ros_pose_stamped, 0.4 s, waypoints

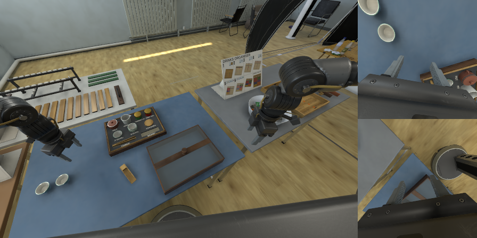R 400 -360 222, 0 0 -100, -98 22 0, 64. L 466 468 114, 0 -1 -100, 97 -24 1, 69. Base. Camera 127 -9 693, 65 -7 -76, -11 -99 0
right_pose: {position: {x: 0.3998, y: -0.3602, z: 0.2222}, orientation: {x: 0.626, y: -0.780, z: 0.001, w: 0.001}}
right_gripper: {position: 0.0641}
left_pose: {position: {x: 0.4659, y: 0.4681, z: 0.1141}, orientation: {x: 0.787, y: 0.616, z: -0.001, w: 0.004}}
left_gripper: {position: 0.0687}
base: {forward: 0.0000, left: 0.0000, turn_left: 0.000}

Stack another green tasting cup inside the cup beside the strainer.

right_pose: {position: {x: 0.3997, y: -0.3601, z: 0.2222}, orientation: {x: 0.626, y: -0.780, z: 0.001, w: 0.001}}
left_pose: {position: {x: 0.3561, y: 0.5910, z: 0.0937}, orientation: {x: 0.791, y: 0.612, z: 0.000, w: 0.000}}
base: {forward: -0.0001, left: 0.0000, turn_left: 0.000}
